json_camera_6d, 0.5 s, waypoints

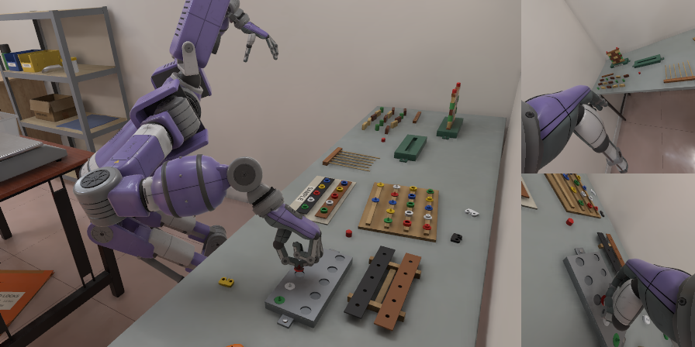R 80 191 761, 2 99 13, 99 0 -13, 0, tips 17 37 106, 19 51 108, 7 44 69, -10 40 61. L 0 -453 1489, 6 90 43, -99 11 -9, 96, tips 15 12 123, 21 -106 124, 4 -106 125, -13 -107 122. Camera 541, -6 -90 -43
{"right": {"position": [0.080, 0.191, 0.761], "rotation": [0.131, -0.134, 0.982, 0.991, -0.002, -0.132], "gripper": 0.000, "thumb": [0.017, 0.037, 0.106], "index": [0.019, 0.051, 0.108], "middle": [0.007, 0.044, 0.069], "ring": [-0.010, 0.040, 0.061]}, "left": {"position": [0.000, -0.453, 1.489], "rotation": [0.132, 0.419, -0.898, -0.989, 0.113, -0.093], "gripper": 0.096, "thumb": [0.015, 0.012, 0.123], "index": [0.021, -0.106, 0.124], "middle": [0.004, -0.106, 0.125], "ring": [-0.013, -0.107, 0.122]}}

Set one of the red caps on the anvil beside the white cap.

{"right": {"position": [0.081, 0.202, 0.772], "rotation": [0.134, -0.141, 0.981, 0.991, -0.004, -0.136], "gripper": 0.000, "thumb": [0.018, 0.039, 0.105], "index": [0.020, 0.049, 0.106], "middle": [0.007, 0.044, 0.070], "ring": [-0.010, 0.040, 0.061]}, "left": {"position": [0.000, -0.452, 1.488], "rotation": [0.131, 0.419, -0.898, -0.989, 0.112, -0.092], "gripper": 0.096, "thumb": [0.015, 0.012, 0.123], "index": [0.021, -0.106, 0.124], "middle": [0.004, -0.106, 0.125], "ring": [-0.013, -0.107, 0.122]}}
